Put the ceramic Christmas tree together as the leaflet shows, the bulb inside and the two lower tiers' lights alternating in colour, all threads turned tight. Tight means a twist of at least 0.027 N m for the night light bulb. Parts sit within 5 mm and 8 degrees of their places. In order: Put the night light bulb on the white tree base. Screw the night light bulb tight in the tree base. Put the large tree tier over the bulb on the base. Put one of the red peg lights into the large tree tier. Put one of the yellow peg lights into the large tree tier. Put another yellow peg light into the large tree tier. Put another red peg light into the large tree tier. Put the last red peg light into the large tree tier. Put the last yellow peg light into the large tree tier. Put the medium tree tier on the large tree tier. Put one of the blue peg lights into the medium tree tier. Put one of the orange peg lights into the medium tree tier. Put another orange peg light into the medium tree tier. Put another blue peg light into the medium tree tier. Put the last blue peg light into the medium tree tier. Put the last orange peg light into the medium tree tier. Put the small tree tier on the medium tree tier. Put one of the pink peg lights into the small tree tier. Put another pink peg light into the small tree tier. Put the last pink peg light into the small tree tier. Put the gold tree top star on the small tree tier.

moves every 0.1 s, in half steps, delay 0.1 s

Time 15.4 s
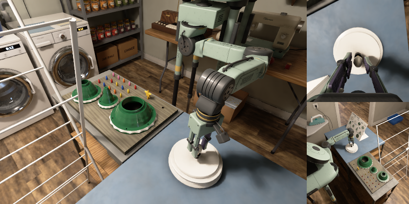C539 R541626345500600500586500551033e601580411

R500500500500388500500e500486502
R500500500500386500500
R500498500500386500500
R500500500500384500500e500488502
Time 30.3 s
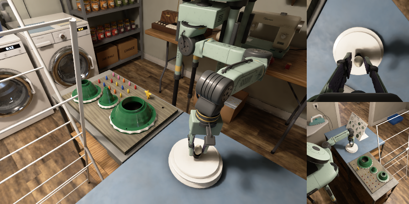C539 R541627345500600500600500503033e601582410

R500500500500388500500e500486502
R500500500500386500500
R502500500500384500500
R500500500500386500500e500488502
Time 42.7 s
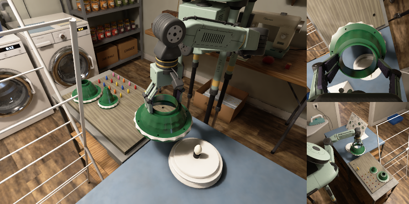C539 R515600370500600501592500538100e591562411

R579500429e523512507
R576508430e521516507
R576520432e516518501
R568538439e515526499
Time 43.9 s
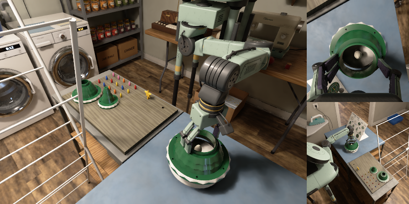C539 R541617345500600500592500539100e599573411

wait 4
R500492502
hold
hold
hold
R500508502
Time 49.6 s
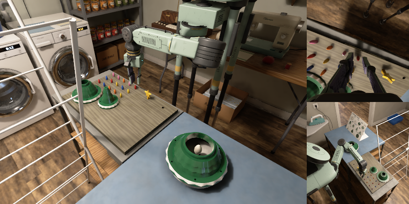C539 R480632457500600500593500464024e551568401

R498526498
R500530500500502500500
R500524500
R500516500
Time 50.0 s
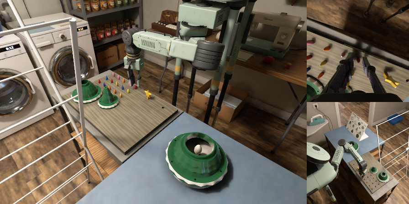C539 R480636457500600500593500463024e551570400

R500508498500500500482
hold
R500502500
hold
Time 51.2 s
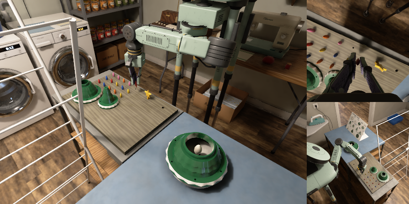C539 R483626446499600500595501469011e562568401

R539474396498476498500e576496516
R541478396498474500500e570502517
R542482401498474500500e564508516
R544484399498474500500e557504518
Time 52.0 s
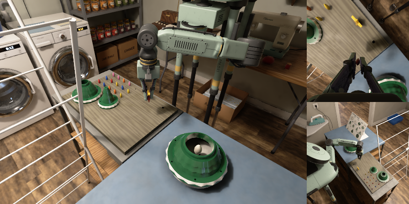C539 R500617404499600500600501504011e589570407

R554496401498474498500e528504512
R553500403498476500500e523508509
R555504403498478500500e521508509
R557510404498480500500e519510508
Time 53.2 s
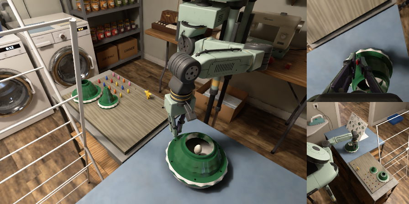C539 R524623362500600500594500534011e599576411

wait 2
R498518500
R496536499
R496544499
R498534500
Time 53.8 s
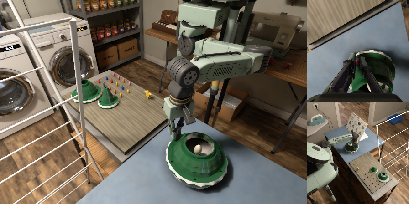C539 R523627362500600500594500534011e599578410

R500520502
hold
hold
R500502500502500500510
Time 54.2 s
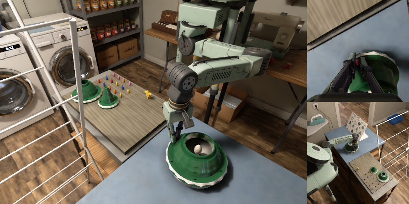C539 R523631362500600499594500534011e600580410

R500502500502500500506
hold
hold
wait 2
R500478502e498484502
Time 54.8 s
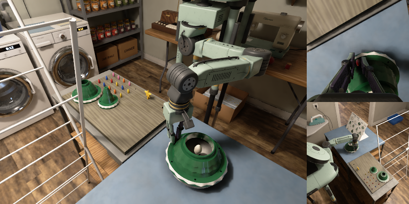C539 R523631362500600500594500534017e599581410

R496456507e495470503
R479446530500504500500
R461456557500508500507
R446468580500512500500e484478497
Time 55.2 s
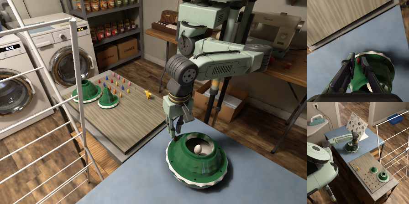C539 R522624365500600500594500533017e599576410

R442480590500514500500e482478496
R436488597500518500500e475484491
R434494598502520500500e470488487
R436498597502520500500
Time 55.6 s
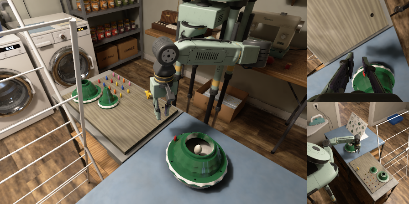C539 R510619383500600499597500523024e595572409

R436502599502522500500
R436504597500522500500e449492481
R434506596502522500500e441486481
R436508597502522500500e435490480
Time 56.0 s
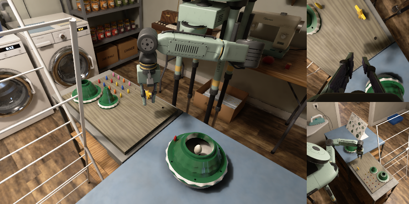C539 R497619403500600499600500508024e586570406

R436512597502522500500e427494480
R437518595502520500500e422492483
R437520595502518500500
R439526593500516502500
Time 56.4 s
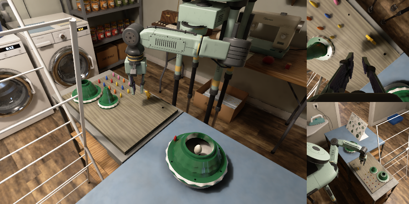C539 R484621424501600500600499493024e571568402

R442534588500512502500e412502491
R454540570502508500500e425504496
R467542548502504500500
R483528523
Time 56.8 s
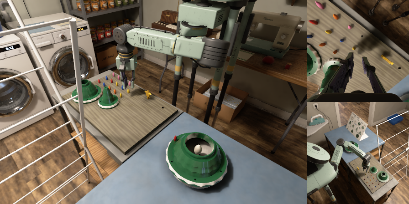C539 R473628441501600499599499484024e553568401

R494510507
hold
hold
hold
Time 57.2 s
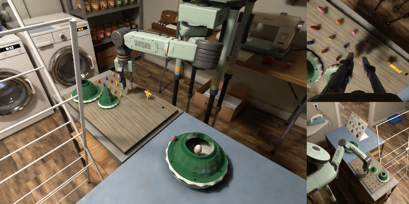C539 R471631444500600500599500483024e550569401

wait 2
R500514500
R500528498
R500532498
R500526500
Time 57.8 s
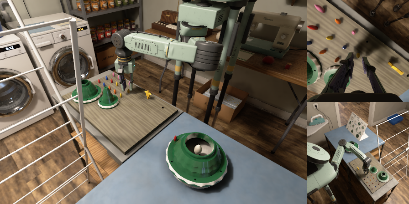C539 R471634444500600500599500483024e550571400

R500516500
R498508500500502500482
hold
R500502500500500500500
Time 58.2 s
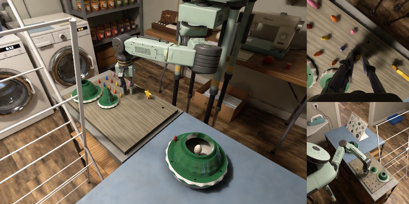C539 R471638444500600500599500483024e549573400

hold
hold
hold
hold
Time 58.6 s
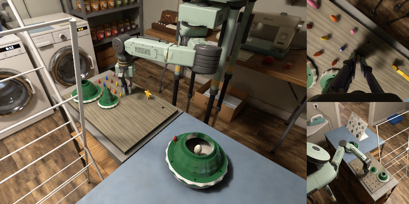C539 R471638444500600500599500483011e549573400

hold
hold
R500502500
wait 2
R500478498e503482505
R505454495
R520436476500494500500
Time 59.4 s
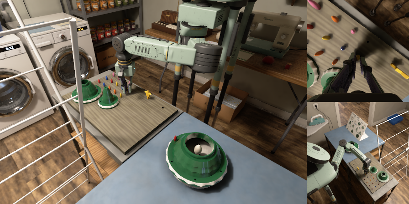C539 R471635444500600500599500483011e550572400

R536432455500488500500
R551434433500482500500e584476510
R561442423500478500500e591480515
R567452418500474498500e592486518
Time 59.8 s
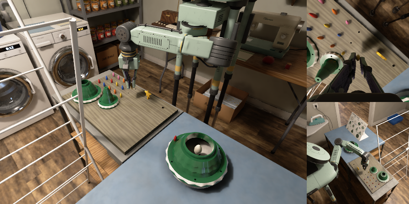C539 R479622434499600500600501492011e561567401

R567456414500470498500e588492521
R568460412500468498500e583494524
R567466414498468498500e574494526
R570468413498466498500e568496527
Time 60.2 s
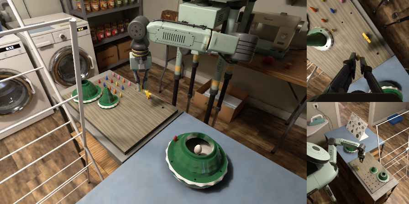C539 R492613416499600501599500513011e580565405

R570470411498462500500e563492530
R570474411500462500500e555494528
R570476411498462498500e547494527
R573478409498460498500e540494525
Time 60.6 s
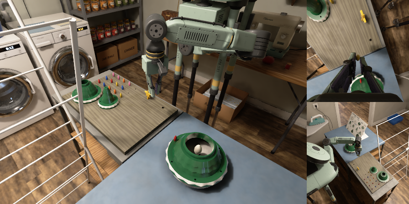C539 R507607398500600501592500539011e593564411

R571480409498460500500e534492524
R571484409498460500500e529498518
R571486409498460500500e518498512
R570490411500462500500e516498512
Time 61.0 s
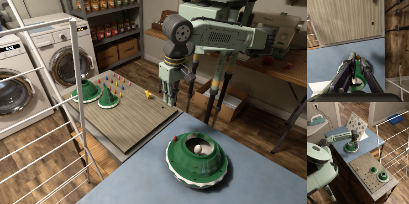C539 R521603379500600500578500563011e600564415

R572494411500464500500e509500506
R570498411498464500500e503500503
R571504409498464498500e497502497
R569508408498468498500e491506492
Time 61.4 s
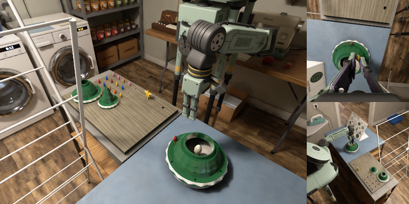C539 R536602360499600501558500581011e602564417

R571514407498468500500e488512487
R570526411498470500500e485514484
R565538416496474499500e485522483
R558556422497478497500e482530478
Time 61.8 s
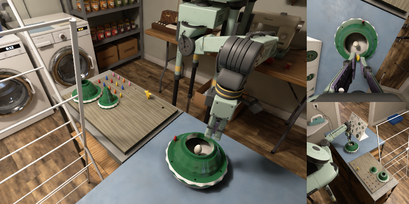C539 R550606341499600501539499592010e600566414

R549570433498482498500e484534480
R530576457498488500500
R515568477
R504544491
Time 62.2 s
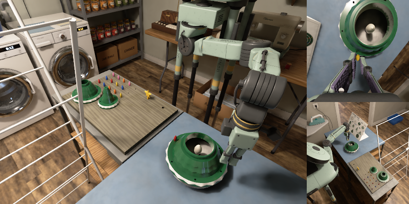C539 R559619330500600501528499596010e597573410

hold
hold
hold
hold
hold
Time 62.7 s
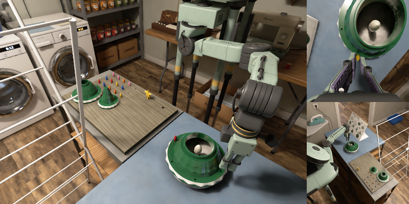C539 R559623329500600500528500596011e598576410

hold
R500518500
R500536500
R500544500
R500534500
R502520500e504504501
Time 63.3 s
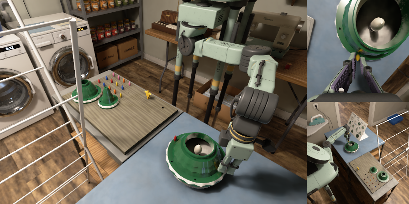C539 R559628329500600500528500596011e599579410

hold
R500502500
hold
R500502500500500498510
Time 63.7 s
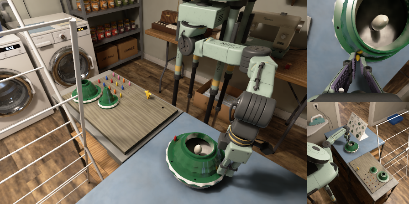C539 R560631329500600500528500596010e599579410

R500502500500500498506
hold
hold
hold
hold
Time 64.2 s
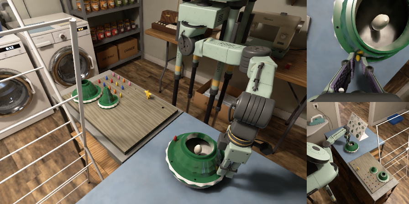C539 R560631329500600500528500596017e599579410

R500476500
R497450503
R489424512500508502500
R478418526500518500507e496456509
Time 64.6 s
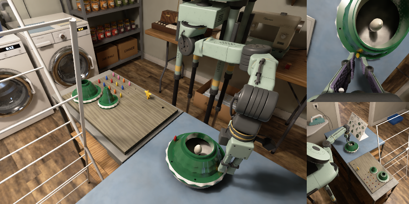C539 R559624330500600500528500596017e598577410

R460420545500528500500e501454513
R446434560500532500500e509464516
R436450568502538500500e509474514
R438466569502538500500e506482509
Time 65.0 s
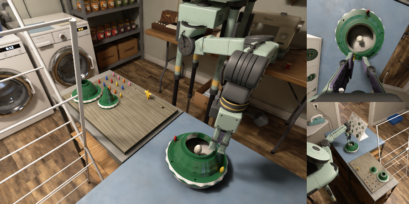C539 R550609339500600499547501588024e599569413

R436476568502540500500e505488507
R441484567502540500500e503492505
R441490565502540500500e502496502
R444492562502540500500e498498500
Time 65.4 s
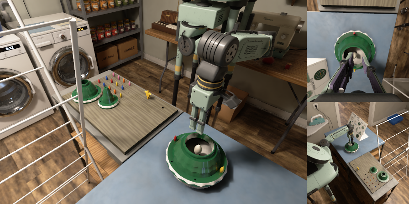C539 R538604354500600499570500572024e601566415

R447496558502538500500e495500497
R447498558502538500500e493502494
R447502558502540500500e490504492
R447502556502540500500e490504492
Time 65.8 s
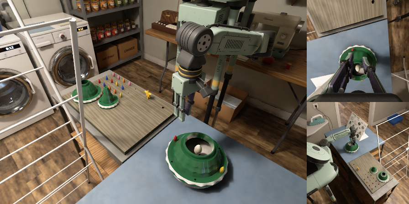C539 R527604366500600500587500550024e600565414

R449504555502540500500e488506491
R449504555500538500500e486506489
R449506555500540500500e484506488
R451506555502540500500e481508486
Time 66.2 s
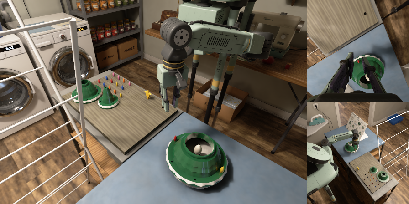C539 R517604377501600499597500524024e597566413

R452508553502538500500e479508485
R450510553502538502500e475508484
R452510553500538500500e473508484
R452512553500540500500e469508483
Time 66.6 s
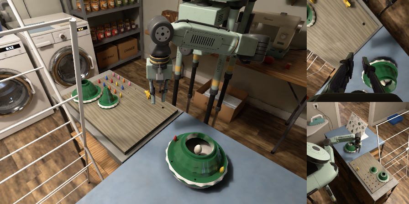C539 R507606389500600500600500496024e593567410

R451512555502538500500e465508482
R449514557502538500500e463508482
R449516557500538500500e459508481
R447518556500540500500e453506482
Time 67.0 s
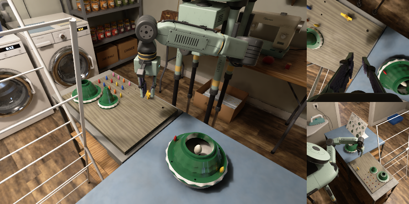C539 R497609400500600500595500468024e585569406

R447520558502538500500e451510481
R446520560502538500500e447510482
R441524563502538502500e440512483
R438528569500540502500e432512483
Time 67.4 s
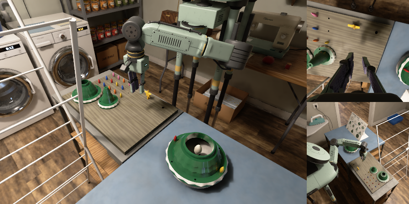C539 R486613413501600500582500443024e575570402

R436532570500538500500e428512484
R435538572500538500500e419512489
R433548574502534500500e416522490
R438552569502528502500e421522495
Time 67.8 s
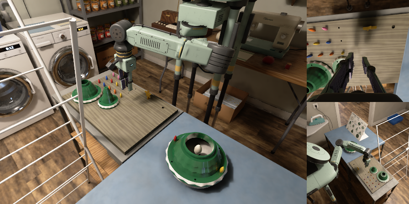C539 R473620428501600500564499423024e559573400

R452556553500518502500
R471552533500508502500
R486532516
hold
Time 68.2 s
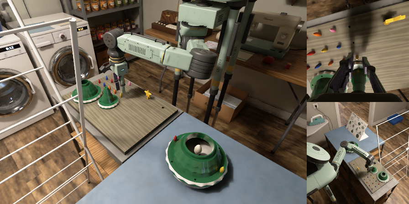C539 R464631437500600500555500416024e546577399

R500500500
R500500500500500500500
R500500500
hold
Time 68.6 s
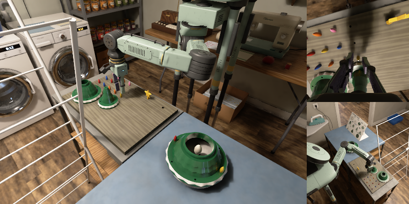C539 R464632438500600500555500416024e545578399

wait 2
R500514498
R500526498
R502530500
R502524500
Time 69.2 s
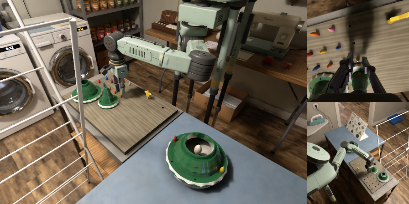C539 R464634438500600500555500416024e545580399

R500516500
R500508500500500500483e500500500
R500504500e502494500
hold
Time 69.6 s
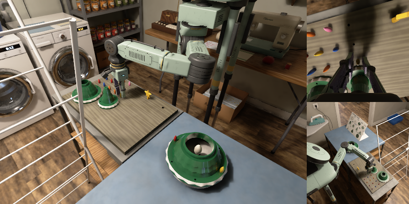C539 R464638438500600500555500416023e545582398

hold
hold
R500478500
R503452497500498500500
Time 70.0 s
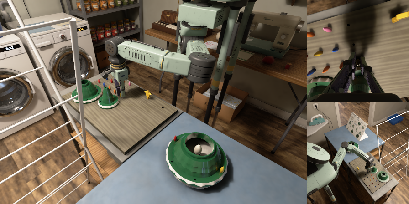C539 R464638438500600500555500416011e545581398

R511434478500488500500
R523432460500476500500e538464504
R530440445500466500500e550466505
R533454440500462500500e552474505
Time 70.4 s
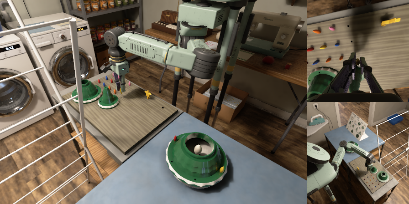C539 R466626433500600500562500421011e549576399

R534464438500460498500e550482505
R533472440500460498500e546484506
R533478444500462500500e541488507
R530482445498462500500e541484509
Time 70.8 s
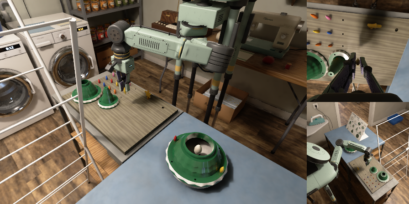C539 R473618421500600500581500441011e560571400

R530482447498460500500
R527486449500460500500
R527486451500462500500
R529488451500462500500
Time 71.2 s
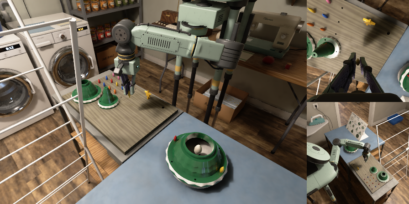C539 R479615410500600500594500466011e568569401

R527490453498462500500e527486510
R527492451498460500500e525486509
R527492453500460498500e523486509
R527492453500460500500e521490509
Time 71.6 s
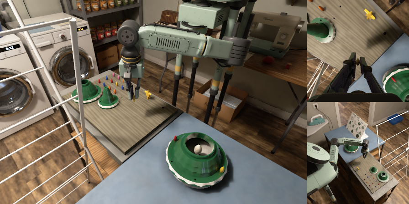C539 R484612400500600500600500493011e573567403

R527492453500460500500e521490509
R527494453498462500500e519492508
R527494453498462500500e515492507
R527496453500462500500e515494507
